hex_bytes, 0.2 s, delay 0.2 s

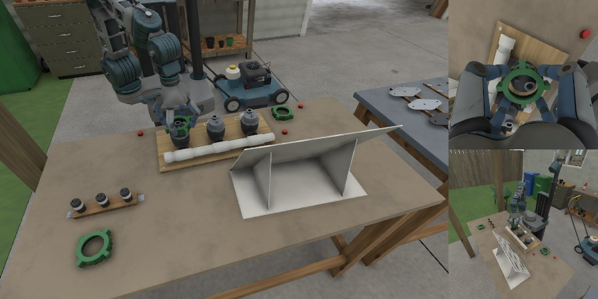R -170 520 642, 0 100 -1, 12 1 99, 81, tips 0 -50 157, 50 0 157, 0 50 157, -50 0 157. Base. Camera 647, -1 72 70, 100 1 0

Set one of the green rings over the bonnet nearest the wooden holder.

80480987B80E80E6FC95E800800800800800800800800800800800800800800800
